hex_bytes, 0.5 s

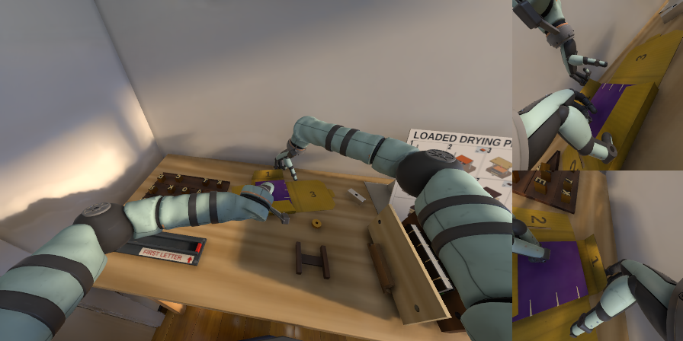R 121 452 464, 18 93 -31, -63 35 69, 61, tips 12 -11 103, 13 89 104, 5 37 62. L 51 472 359, 6 98 20, -25 21 -95, 27, tips 15 -11 91, 14 -63 92, 5 -37 63. Base. Head -8 32. Camera 1317, 2 68 73, 100 -3 0

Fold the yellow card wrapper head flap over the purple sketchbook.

8C870F7F86579FE9654418008008008008008008008008008008008008008008009DB800800800800800800800800800800800800800800
